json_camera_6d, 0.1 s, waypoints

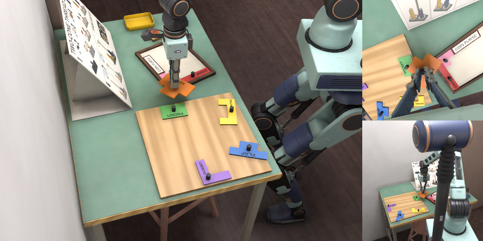R -22 -128 1291, -2 66 75, -19 -74 65, 12. Base. Camera 980, 1 -66 -75
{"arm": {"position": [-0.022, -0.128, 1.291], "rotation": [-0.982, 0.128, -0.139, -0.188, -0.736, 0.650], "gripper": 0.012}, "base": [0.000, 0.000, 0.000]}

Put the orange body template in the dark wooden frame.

{"arm": {"position": [-0.023, -0.152, 1.312], "rotation": [-0.995, 0.057, -0.081, -0.096, -0.747, 0.658], "gripper": 0.000}, "base": [0.000, 0.000, 0.000]}
